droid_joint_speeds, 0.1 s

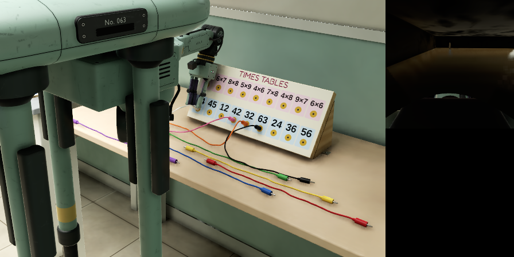R joints -43 97 100 36 -99 -109 8, 784 299 82, -33 0 -94, 0 -100 0, 26. Torso joints 614. Base. Camera -395 -631 636, 72 57 -40, 63 -77 3

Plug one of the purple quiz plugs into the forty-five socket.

[-0.47, 0.28, 0.06, 0.93, -0.32, 0.19, 0.05, 0.78, 0.009, 0.000, 0.000, 0.00]
